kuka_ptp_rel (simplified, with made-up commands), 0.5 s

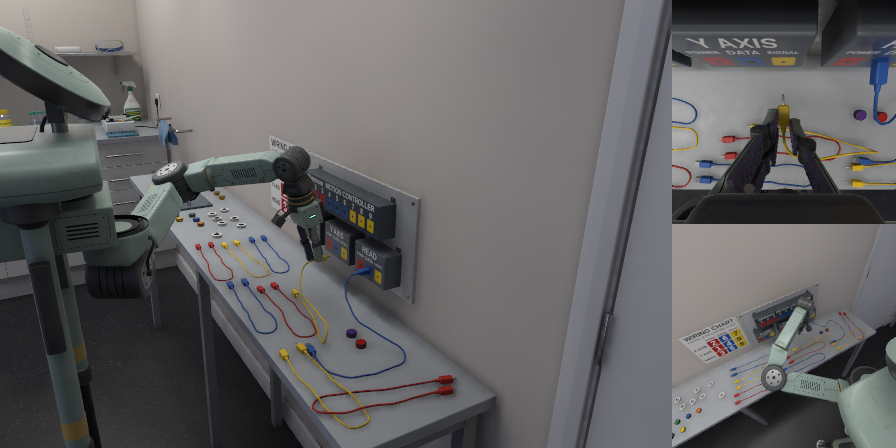R joints -67 103 69 116 81 95 123, 687 51 143, 25 2 -97, 9 -100 0, 14. Torso joints 597. Base. Camera 212 -1123 678, 39 86 -34, 91 -41 1

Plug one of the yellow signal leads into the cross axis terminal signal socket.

PTP_REL {A1 1.70, A2 -0.11, A3 1.32, A4 -3.12, A5 1.01, A6 -0.42, A7 2.01}
GRIP(0.1)
